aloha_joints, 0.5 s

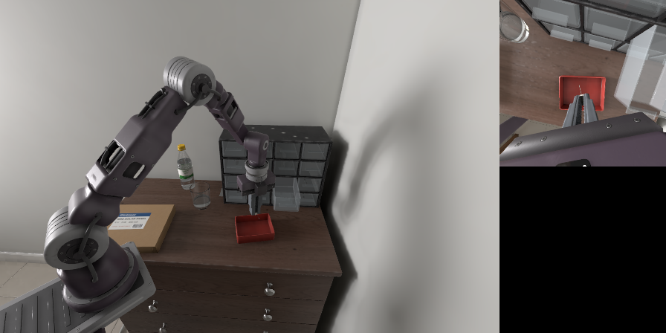R joints 5 42 15 101 -13 37 -56, 538 2 921, 2 5 -100, 95 -32 0, 8. Camera 169 -392 1411, 57 65 -51, 75 -66 0
[0.090, 0.737, 0.264, 1.768, -0.218, 0.643, -0.970, 0.07]

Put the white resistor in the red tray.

[0.071, 0.804, 0.234, 1.810, -0.238, 0.537, -0.961, 0.00]
